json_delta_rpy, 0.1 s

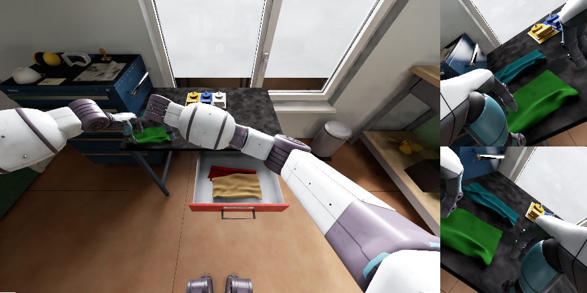R 705 229 882, -1 -1 -100, 100 7 -2, 45, tips 21 25 153, 30 91 154, 6 91 155. L 689 413 879, 0 -1 -100, -100 -7 1, 45, tips 21 -25 153, 30 -91 154, 6 -91 154. Base. Head 0 52. Camera 199 0 1418, 62 0 -79, 0 -100 0

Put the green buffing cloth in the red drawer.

{"right": {"position": {"x": 3.5, "y": 14.7, "z": -2.9}}, "left": {"position": {"x": 2.9, "y": 14.9, "z": -2.5}, "rotation": {"roll": 0.0, "pitch": 0.1, "yaw": 0.2}}}
